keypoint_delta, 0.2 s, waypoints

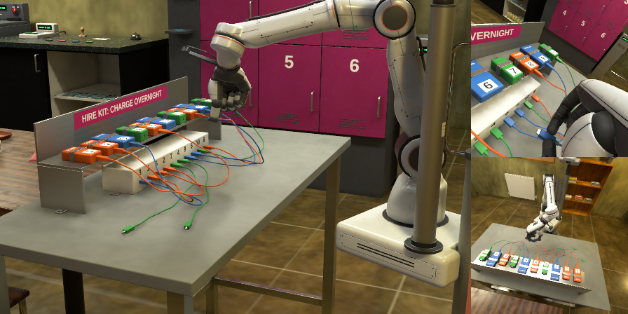R -61 423 1834, -18 98 3, 17 0 99, 0, tips 24 52 154, 26 80 156, 10 64 89, -15 60 80, -31 60 72. Base. Camera 1401, 0 28 96, 100 0 0

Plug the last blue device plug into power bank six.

R466511519499501506511500512t505524486i505478486m500500500r500500501l501500500
